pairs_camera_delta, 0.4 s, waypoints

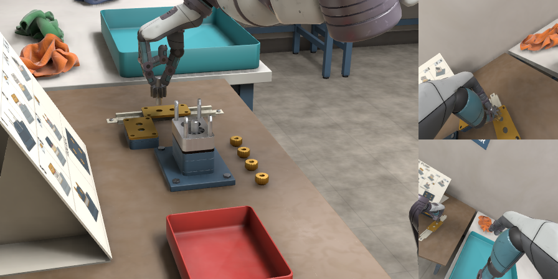R 56 -595 1699, -1 92 40, -99 4 -12, 119, tips 21 -14 152, 30 130 154, 6 130 155. L -109 -136 1519, -6 91 41, 97 -4 25, 0, tips 21 -45 153, 24 -72 155, 9 -56 79. Camera 585, 1 -92 -40

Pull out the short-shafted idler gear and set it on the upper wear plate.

R: position x=+0 y=+0 z=+0 | L: position x=+0 y=+17 z=+8 rotation rx=+0.0 ry=+0.0 rz=+0.0 thumb thumb_x=+3 thumb_y=-12 thumb_z=-4 index index_x=+2 index_y=+12 index_z=-4 middle middle_x=+0 middle_y=+0 middle_z=+0
